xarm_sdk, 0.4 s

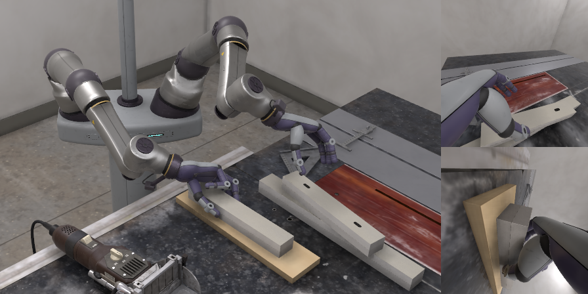R 692 231 911, 69 54 -48, -62 79 -1, 48, tips 17 18 137, 25 83 138, 6 83 138, -11 28 71. L 689 455 1026, 58 28 -77, 45 -89 2, 79, tips 16 -3 137, 27 -99 138, 6 -99 138, -16 -100 134. Camera 1963 20 1934, -83 13 -55, 13 99 4
right.set_servo_cartesian([692.5, 231.2, 911.0, -179.0, 61.1, -141.2])
right.set_gripper_position(390)
right.move_thumb(17.3, 18.1, 136.9)
right.move_index(25.4, 83.2, 138.0)
right.move_middle(5.5, 82.9, 137.7)
right.move_ring(-11.0, 27.7, 70.5)
left.set_servo_cartesian([689.4, 455.2, 1026.4, 178.6, -40.0, 27.8])
left.set_gripper_position(639)
left.move_thumb(16.5, -3.2, 136.9)
left.move_index(26.9, -99.0, 137.9)
left.move_middle(5.5, -99.1, 137.8)
left.move_ring(-16.2, -100.0, 133.9)

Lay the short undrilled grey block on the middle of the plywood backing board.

right.set_servo_cartesian([692.0, 231.5, 910.1, -178.9, 61.0, -141.0])
right.set_gripper_position(609)
right.move_thumb(16.2, 2.9, 136.9)
right.move_index(26.5, 99.8, 138.0)
right.move_middle(5.5, 99.5, 137.7)
right.move_ring(-11.0, 28.8, 80.5)
left.set_gripper_position(640)
left.move_thumb(16.8, -2.4, 136.8)
left.move_index(26.5, -99.3, 137.9)
left.move_middle(5.5, -99.3, 137.9)
left.move_ring(-16.1, -100.2, 133.9)
